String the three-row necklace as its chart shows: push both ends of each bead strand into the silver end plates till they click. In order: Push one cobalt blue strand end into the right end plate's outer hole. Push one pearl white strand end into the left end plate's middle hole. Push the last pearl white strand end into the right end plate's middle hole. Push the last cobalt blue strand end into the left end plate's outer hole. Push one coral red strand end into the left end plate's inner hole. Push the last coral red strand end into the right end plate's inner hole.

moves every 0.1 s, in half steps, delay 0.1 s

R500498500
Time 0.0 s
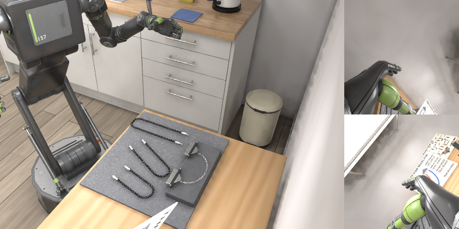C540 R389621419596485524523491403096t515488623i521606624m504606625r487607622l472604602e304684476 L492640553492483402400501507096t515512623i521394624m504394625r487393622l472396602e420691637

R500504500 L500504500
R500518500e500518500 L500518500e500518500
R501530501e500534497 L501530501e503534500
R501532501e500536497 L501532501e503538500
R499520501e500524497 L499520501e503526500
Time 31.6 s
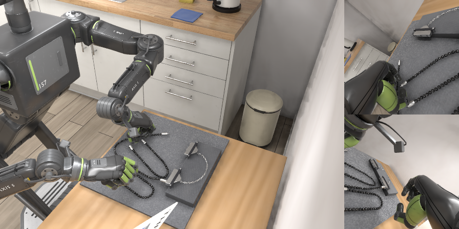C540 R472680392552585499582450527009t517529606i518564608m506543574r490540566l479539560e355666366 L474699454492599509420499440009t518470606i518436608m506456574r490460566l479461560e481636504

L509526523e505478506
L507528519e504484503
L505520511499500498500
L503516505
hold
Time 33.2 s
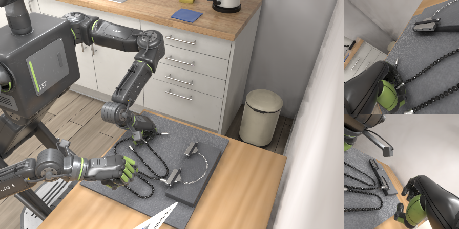C540 R472680392552585499582450528009t517529606i518564608m506543574r490540566l479539560e356667366 L476706458494599509421501439001t518465607i519442608m506456574r490460566l479461560e482633506

Lt502485492i503512493l501500497
L496500502t502487493m500500497r500500497
L496490502i503513493m500500497r500500497l501499498
L496478502498504501500m500500497l501500498
L499458503499516498500t502487493i503514492m500500497r500500497l500500498e499450503
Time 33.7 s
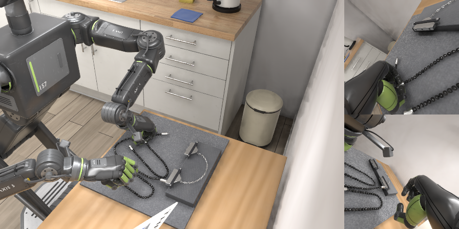C540 R472680392552585499582450527009t517529606i518564608m506543574r490540566l479539560e356667366 L476706458493599509421500439000t518463605i519443607m507456570r490460562l479460556e482633505

L501440502501532497500m500500497l500500498e498426505
L501428502501546497500m500500497r500499497l500500498e501428520
L502424504500556496500e503434534
L502424504499562494500m500500497r500499498l500499498e501436544
L504424503499562494500
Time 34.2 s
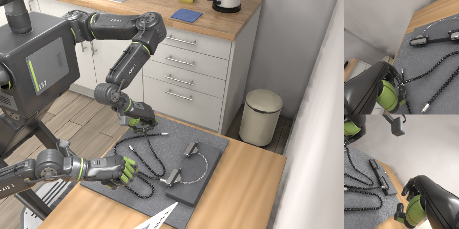C540 R472680392552585499582450527009t517529606i518564608m506543574r490540566l479539560e355666366 L476690458499599511405502469000t518463605i519444608m507456565r490459558l479460553e482616510

L504430503502562495500
L505438502502562495500m500499499r499499499l500499499
L511456499501560497500
L515472499501560497500
L520490499499562498500
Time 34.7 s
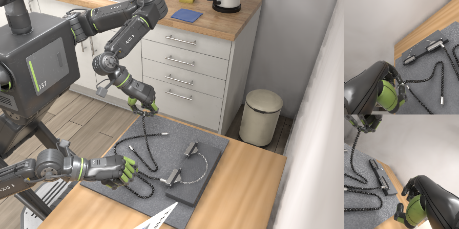C540 R472680392552585500582450527009t517529606i518564608m506543574r490540566l479539560e356666366 L479673457509599509404506527000t518463605i519444608m507455563r490458556l478459551e483604527

L521506499499562498500
L525522497500562500500
L529536495503562501500
L532542493501562502500
L532544493501562502500
